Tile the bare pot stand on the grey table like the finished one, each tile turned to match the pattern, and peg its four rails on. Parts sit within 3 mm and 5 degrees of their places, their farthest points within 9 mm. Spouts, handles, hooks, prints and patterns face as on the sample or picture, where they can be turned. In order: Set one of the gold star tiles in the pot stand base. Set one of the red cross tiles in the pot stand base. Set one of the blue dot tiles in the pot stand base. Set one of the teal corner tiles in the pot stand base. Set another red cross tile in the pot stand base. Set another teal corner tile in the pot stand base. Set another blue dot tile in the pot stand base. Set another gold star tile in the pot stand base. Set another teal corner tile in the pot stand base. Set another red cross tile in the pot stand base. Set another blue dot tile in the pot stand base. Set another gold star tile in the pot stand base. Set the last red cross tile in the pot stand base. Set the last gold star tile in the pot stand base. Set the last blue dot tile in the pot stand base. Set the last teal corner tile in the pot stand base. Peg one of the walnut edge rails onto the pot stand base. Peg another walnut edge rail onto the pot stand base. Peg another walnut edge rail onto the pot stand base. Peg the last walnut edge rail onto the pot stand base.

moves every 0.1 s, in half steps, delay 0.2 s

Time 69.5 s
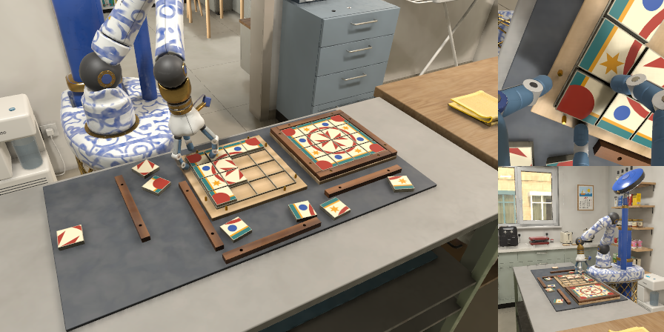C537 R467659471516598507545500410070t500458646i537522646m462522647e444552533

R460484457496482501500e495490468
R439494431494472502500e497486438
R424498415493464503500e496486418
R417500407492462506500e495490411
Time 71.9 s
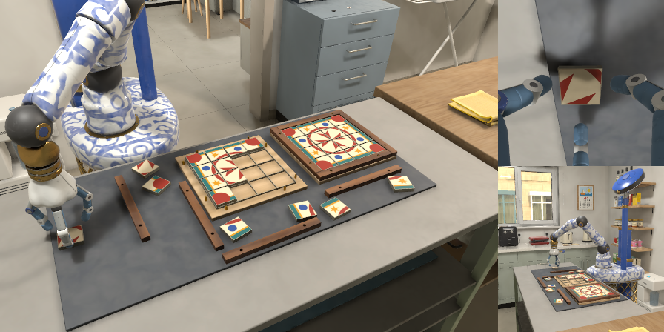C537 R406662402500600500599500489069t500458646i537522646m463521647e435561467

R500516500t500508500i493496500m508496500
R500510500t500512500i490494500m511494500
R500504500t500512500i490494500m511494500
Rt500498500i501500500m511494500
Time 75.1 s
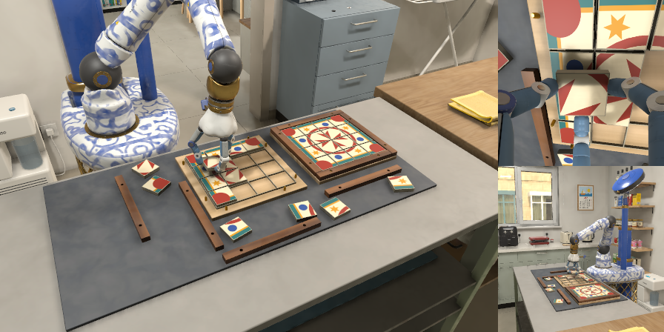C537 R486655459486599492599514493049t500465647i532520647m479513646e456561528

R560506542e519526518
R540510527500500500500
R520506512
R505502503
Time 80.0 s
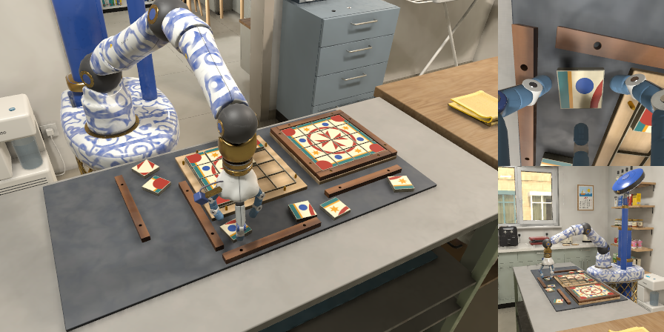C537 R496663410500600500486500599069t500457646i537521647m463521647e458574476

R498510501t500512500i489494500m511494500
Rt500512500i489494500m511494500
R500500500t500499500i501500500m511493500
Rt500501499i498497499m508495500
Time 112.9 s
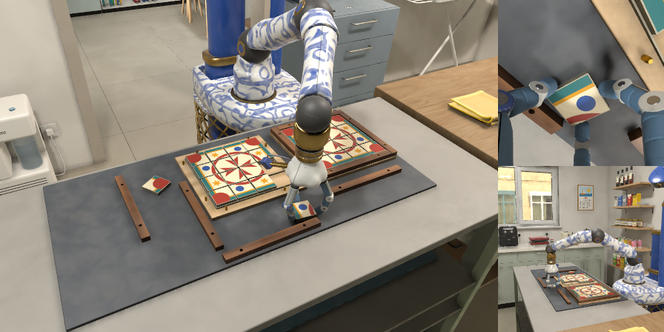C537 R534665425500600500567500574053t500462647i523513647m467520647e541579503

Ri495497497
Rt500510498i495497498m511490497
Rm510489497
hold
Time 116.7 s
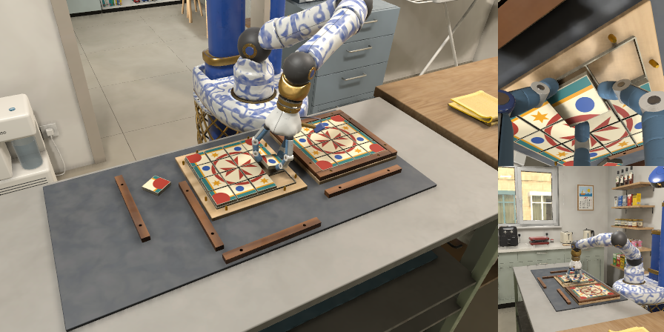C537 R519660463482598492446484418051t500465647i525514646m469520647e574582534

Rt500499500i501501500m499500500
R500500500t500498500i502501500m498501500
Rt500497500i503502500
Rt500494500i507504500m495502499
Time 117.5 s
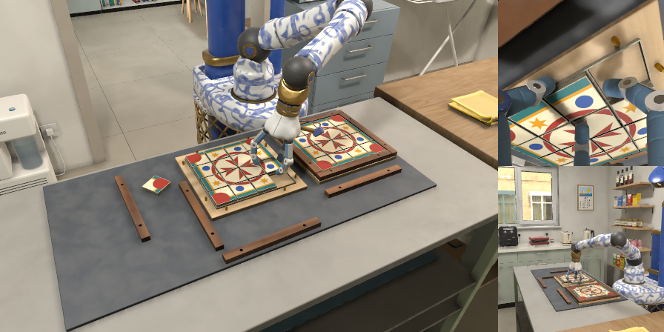C537 R519662463482598493446484418067t500458646i533519646m463523647e574582534

R500496500
R500480500t500498500
R494462499t500502501e495490504
R472468494502494499500t500504501e483486485
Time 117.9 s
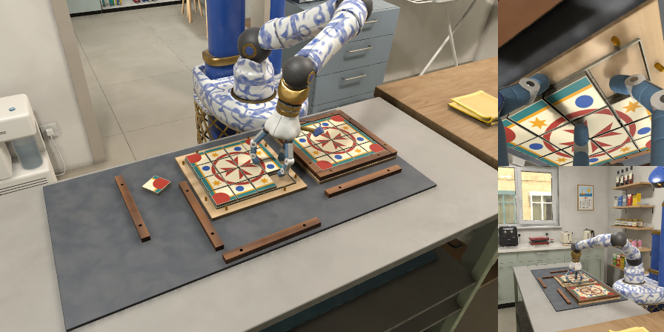C537 R519661463482598493446484417072t500453646i537521647m463522647e573581534

R444484488505488496500t500504500e466480461
R412494481506480495500e444474440
R392498477508474494500e424474425
R383500476508472494500e413478421
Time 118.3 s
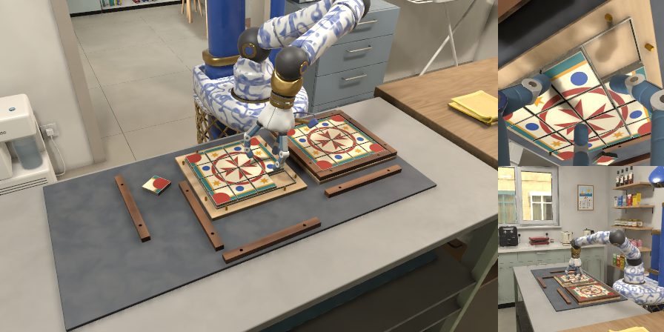C537 R511655461484599494451487414070t500457647i537521647m463522647e566577527

R382500475506472495500e408486425
R382500475505474493500e402492430
R382498475505474493500e397500436
R382498475505472493500e394506442
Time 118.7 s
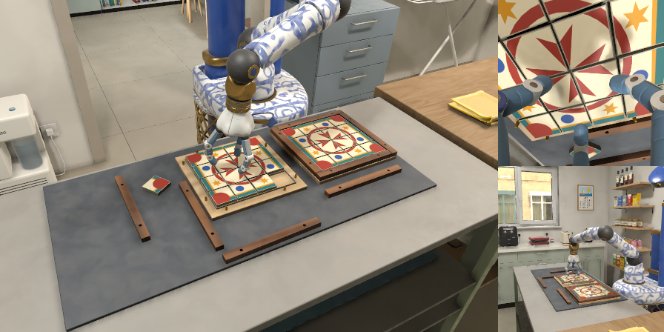C537 R485655455490599497470494405069t500458646i537521647m463522647e546573510

R383500476504472492500e392516446
R392506477502476493500
R405510481501478494500
R429510485500484497500
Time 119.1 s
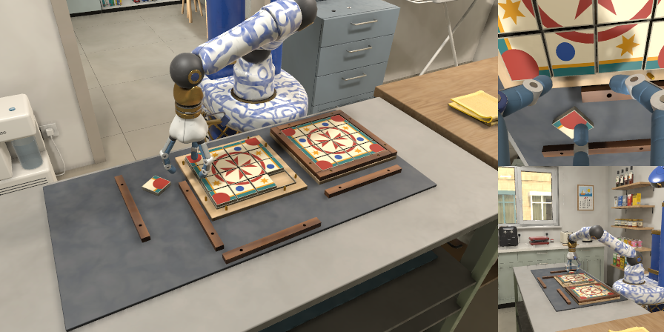C537 R460655449497600499490499400069t500458646i537521647m463522647e522577497

R451510491500490497500
R478508495
R493502498498498501500
hold
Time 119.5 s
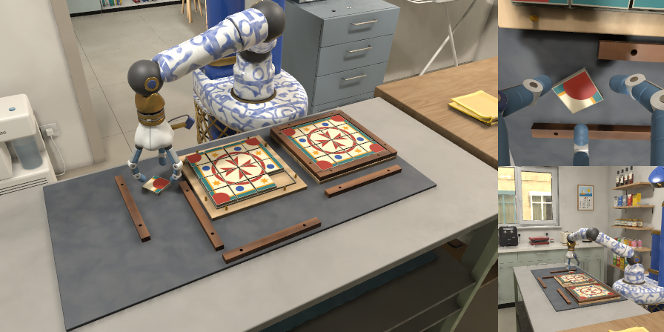C537 R446658447500600501501501400069t500458646i537521647m463522647e509580494

hold
R500516497
R500532497
R499534498e501520489
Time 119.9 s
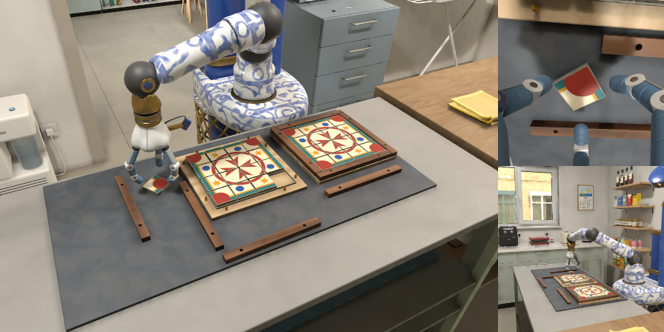C537 R446658446500600500502500400069t500458646i537521647m463522647e510581494

R500526500t500503500i497498500m503498500
R502516499t500508500i492496500m507496500
R500510500t500512500i489494500m511494500
Rt500512500i489494500m511494500
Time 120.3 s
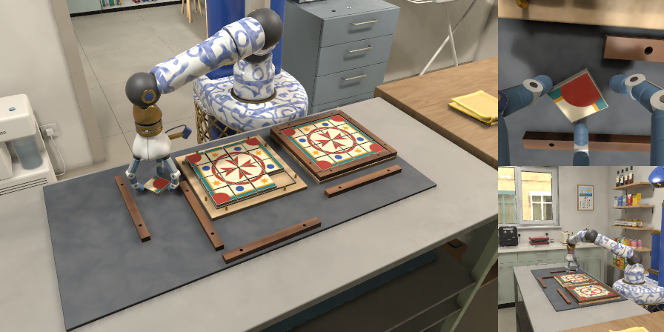C537 R446665446500600500501500400066t500459647i535520647m464521647e510584492

Rt500499500i489493500m499500500
Rt500501499m502497499
Rt500506498i497498498m507494497
Rt500512497i495497496m513492496
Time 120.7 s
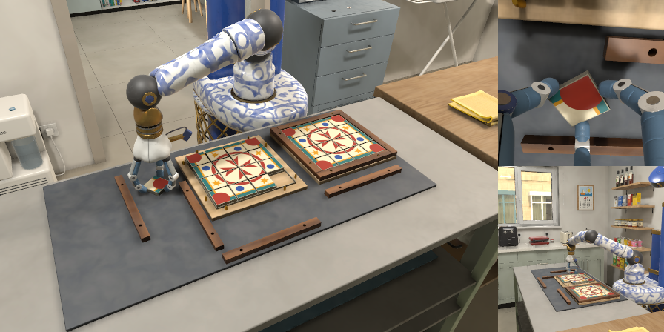C537 R446665446500600500501500400053t500463647i524514648m467520648e510584492

hold
Rt500510498i494497497m511492497
Rt500509498m510491497
hold
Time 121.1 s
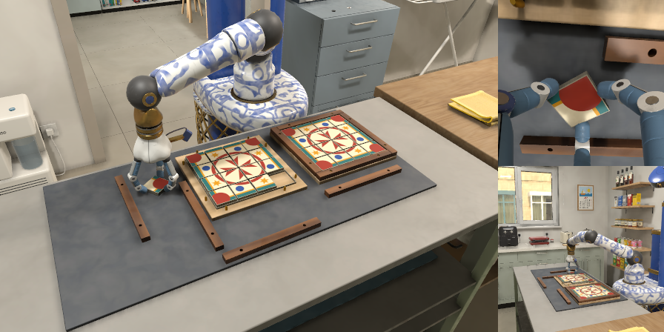C537 R446666446500600500501500400051t500465647i524514646m469520647e510584492

hold
R500476500t500508498i495497498m508491497
R504454499t500507498i495498499m507491498
R530450502498506501500i496498499
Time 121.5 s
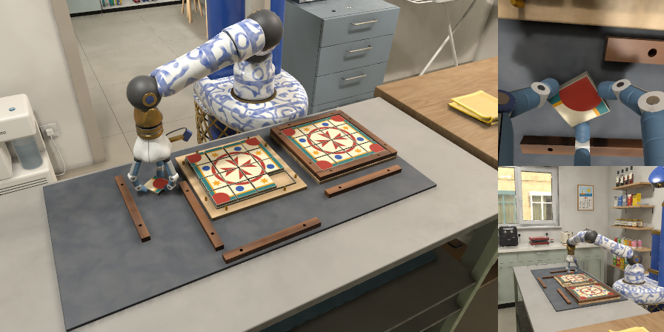C537 R446662446500600500502500400051t500465647i524514646m469520647e510583492

R561458502497514503500m507492498
R595476506498520504500i497498499e588476526
R616492507497526505500t500507499e609486533
R627498505497528505500i498499499m507492498e612490543
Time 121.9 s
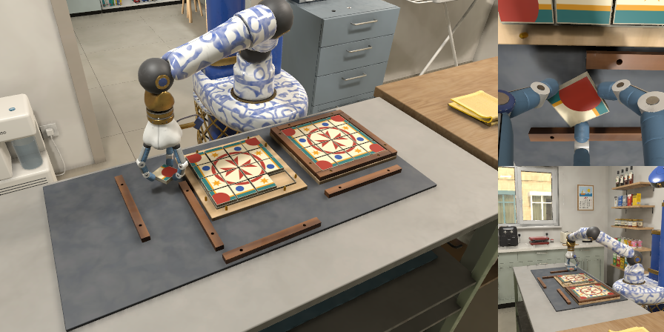C537 R458655447498600498492498400051t500465647i524514646m468520647e522577497

R629498507497528505500e606494548
R627500505497528505500e600500553
R629500507497526505500e595506557
R626500506495526507500e589514559
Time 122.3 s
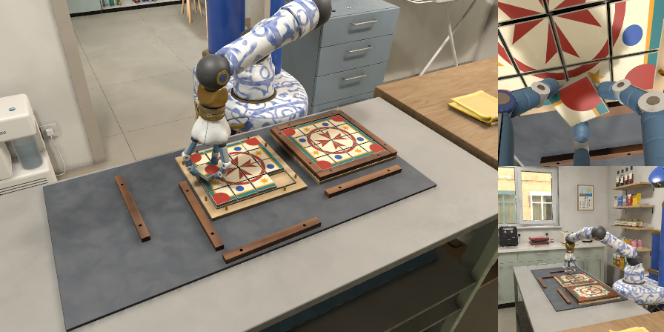C537 R490655448491600495469493405051t500465647i524514646m468520647e545575508

R623500506494526505500i498499500m506493498e582518560
R616500507495526504500e570522554
R603500504495522504500e556522547
R577506502496516501500e540520534
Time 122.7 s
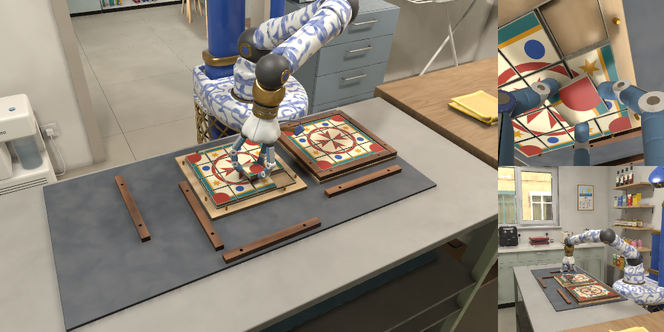C537 R516655450486599494452487413052t500465647i524515647m468520647e564579521

R551510503497510500500
R524508501
R507502499500502500500
hold
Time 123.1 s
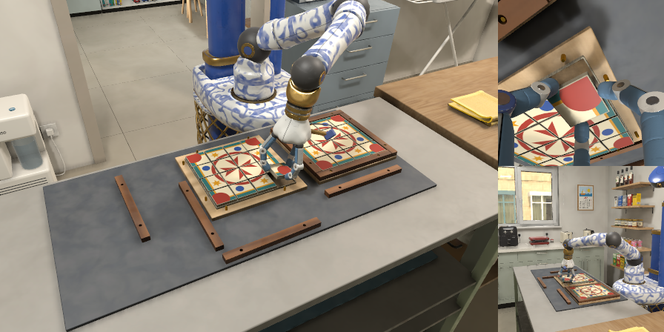C537 R525657450484599493446485417052t500465647i524515647m468520647e570583527

hold
R500506503
R501512504502500499500
R503516503
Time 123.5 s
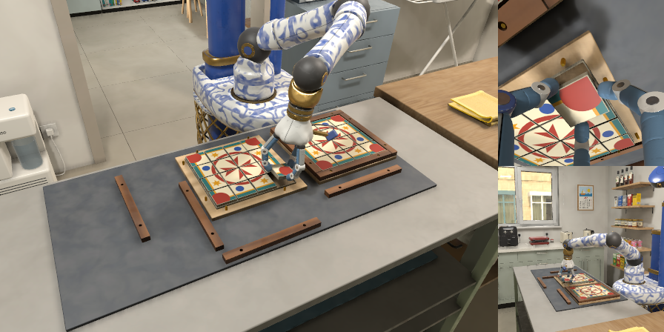C537 R525658451485599493446486417052t500465647i524515647m468520647e570583527

R500518500t500505499i499499500m505494499
R500514500t500502500m502498500
R500508500t500499500i501500500m499500500
R500504500t500499500i501501500m499501500
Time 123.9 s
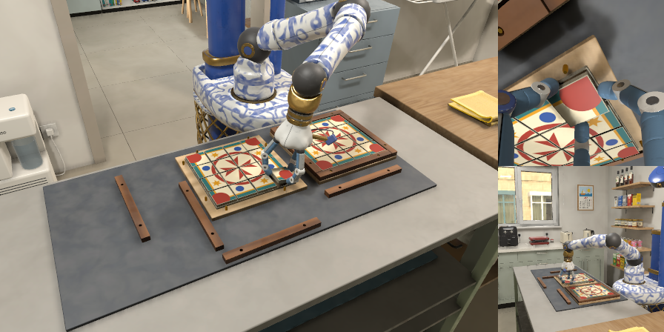C537 R526661451485599494446486417053t500464648i524515647m467520647e571584526

Rt500498500i502501500m498501500
Rt500498500i503502500m498501500
Rt500494500i510506500m495502500
Rt500494499i510506499m495502499
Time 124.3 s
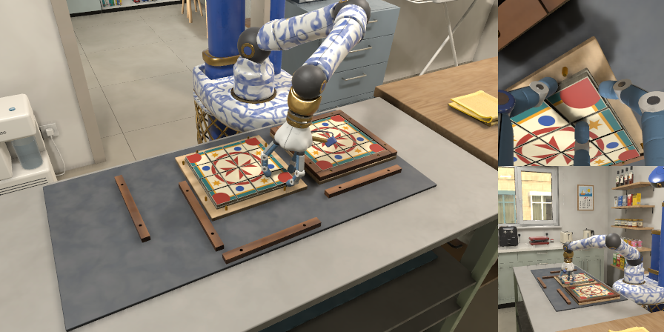C537 R526662451485599493446486417058t500462648i527516647m465522647e571584526

Rt500496499m497500499
Rm501499499
Ri502501500
R500496500m501499500
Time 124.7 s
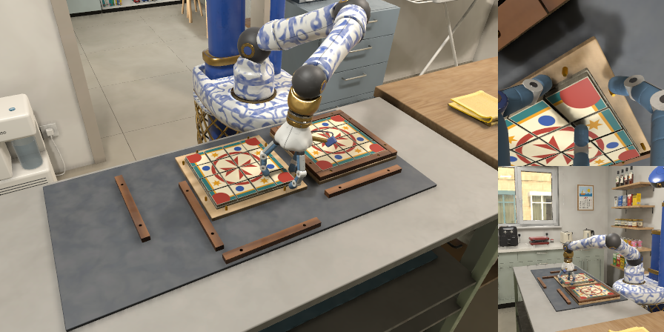C537 R526661451485599493446486417070t500457647i536521646m462522646e571584526

R500480500
R498466501
R497474500502500496500
R499488498504500489500
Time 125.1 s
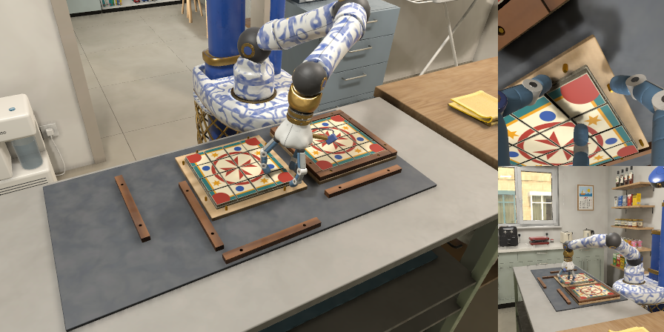C537 R526657451485599493446486417070t500457647i536522646m463521646e570582527

R499494498507500484500e478488479
R497494500508500481500
R497496500506500485500
R497498500505500491500
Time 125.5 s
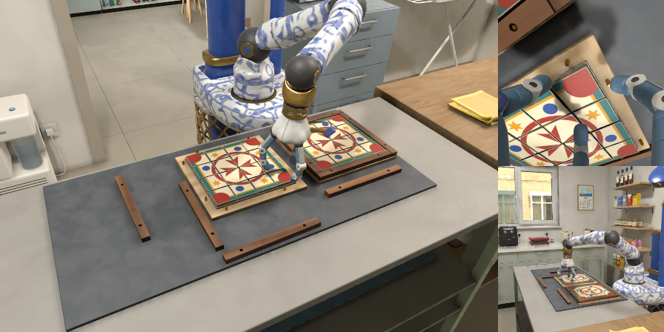C537 R525655451497600498445497417070t500457647i536522646m463521646e565579523

hold
hold
hold
Rt500498501i502501501m499501501
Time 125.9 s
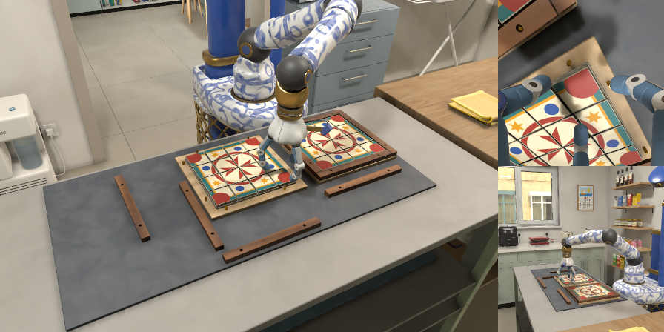C537 R525655451500600500445500417070t500457647i536522646m463521646e563578521

Rt500489503i510505503m490506503
Rt500479503i522512503m478513503
Rt500469500i526515500m473515500
Rt500474498i524514497m476514497
Rt500484497
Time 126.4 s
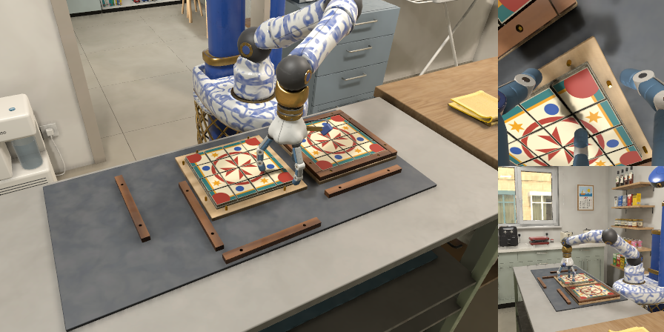C537 R525655451500600500445500417125t500429650i560535649m439535649e563578521

Rt500492497
Rm498501499
hold
R500498487t500512500i495497500m505497500
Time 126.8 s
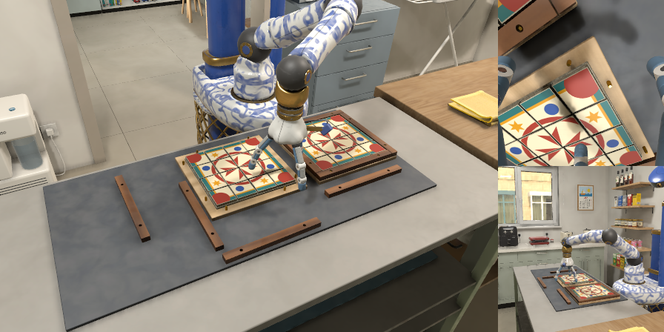C537 R525655451500600500445500417142t500418646i570541647m429541647e563578521

R501498463t500515501i490494500m510495500
R500500436t500512500i490494500m510494500
R500500410499498498500t500507500i491494500m509495500e461538436
R500500398499498498500t500505500i490494500m509495500e450548425
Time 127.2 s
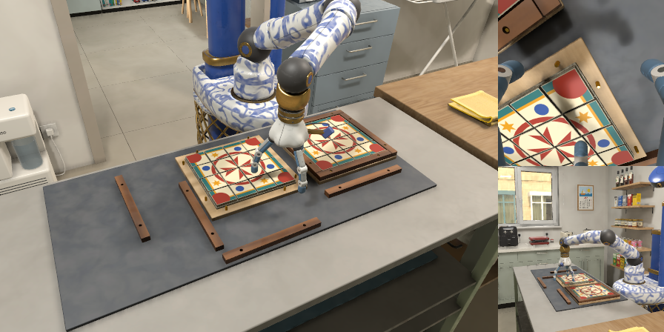C537 R526655441500600501445500417122t500432647i560535647m440535647e560581515

R499502393t500504500i490494500m509495500e436550423
R500510398t500505500i490495500m509495500e427554425
R499518406t500506500i490495500m509494500
R500520423t500507500i490494500m509494500
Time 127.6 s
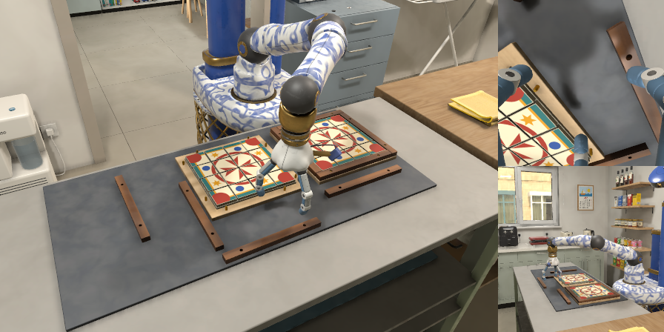C537 R526656421499600501445501416104t500438647i550529647m449530647e546592499

R499518444t500508500i490494499m510494500
R499510467t500508500i490494494m510494497
R501504486t500508500i490494490m510494492
Rt500508499i489494487m510494488
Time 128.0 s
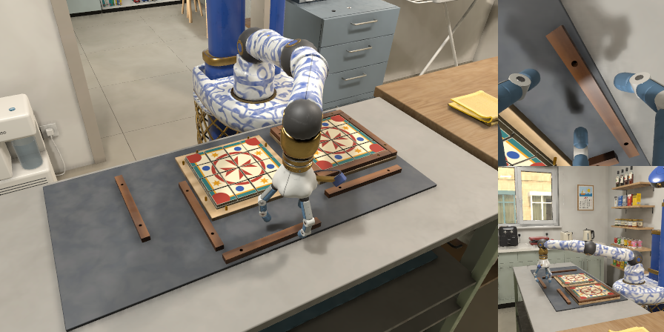C537 R526659408500600501445500416075t500448647i535520643m462521645e531602489

R500500500t500510495i491495491m510495489
Rt500512491i497498496m505498494
Rt500512489i497498499m503498497
Rt500512491m503498499
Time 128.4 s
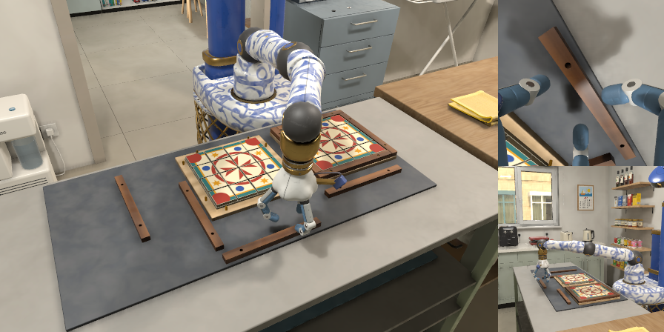C537 R526659408500600500445500416052t500460642i526515633m473516634e531602489

Rt500506499i496498498m502499498
Rt500498503i496498498m503498498
Rt500497503m503498499
R500512500500498500500t500496499i502501501m500500501
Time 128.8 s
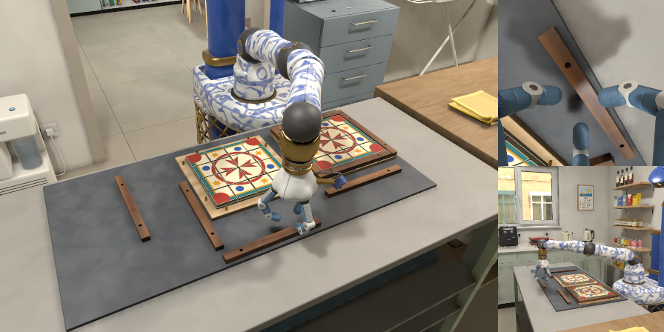C537 R526659408500600500445500416041t500468637i522513631m476514631e531602489

R501536502t500504495
R501546502t500505495
R500534503t500502498i498499499m503499499
R498518501t500504499i499499500m501499500
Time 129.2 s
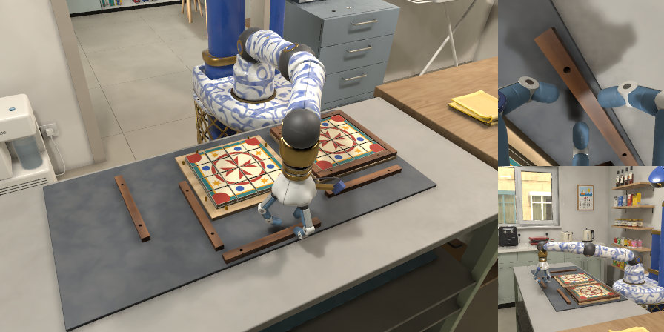C537 R526667408500600500446500416041t500471633i524514632m476514632e533604489

R500510500t500508500i494497501m506497501
R500506500t500513500i491495501m509494501
Rt500511500m509495500
Rt500499499i498499498m502499498
